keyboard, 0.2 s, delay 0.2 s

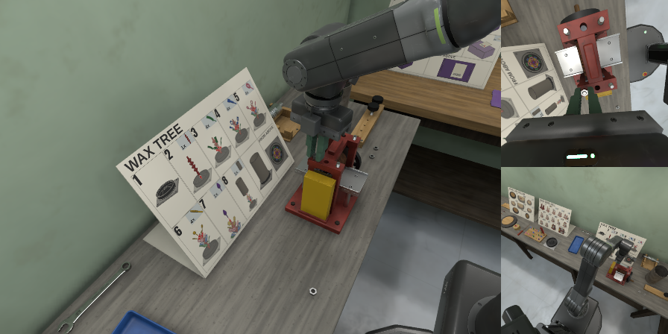R 119 446 500, 0 100 0, 74 0 -67, 12. Camera 626, -3 69 72, 100 5 0

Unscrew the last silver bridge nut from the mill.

> q25 x6
